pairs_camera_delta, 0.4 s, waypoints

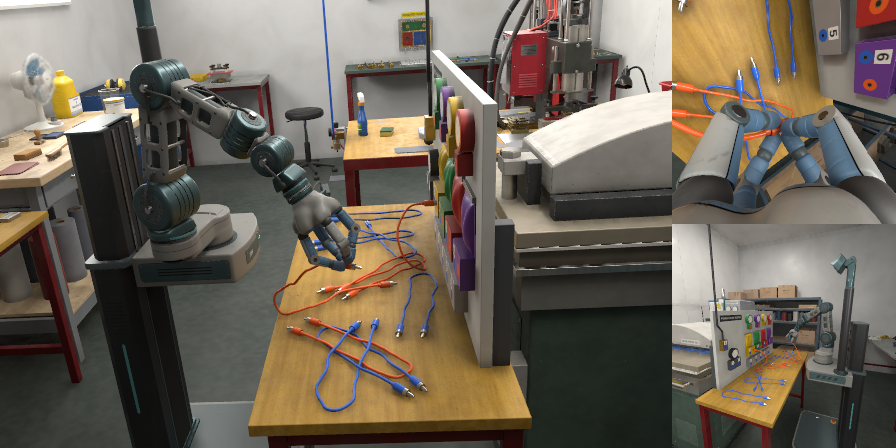R 22 73 1280, 57 80 16, 30 -2 -95, 8, tips 0 -19 155, 8 0 150, 0 8 150, -18 0 155. Base. Camera 1522, -7 -93 -36

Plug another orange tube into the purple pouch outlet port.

position x=+119 y=+5 z=-41 rotation rx=-4.6 ry=-9.6 rz=-13.7 grip=-8 thumb thumb_x=+0 thumb_y=+35 thumb_z=-26 index index_x=-37 index_y=+0 index_z=-38 middle middle_x=+0 middle_y=-37 middle_z=-38 ring ring_x=+48 ring_y=-1 ring_z=-47 | base forward=+0 left=+0 turn_left=+0.0
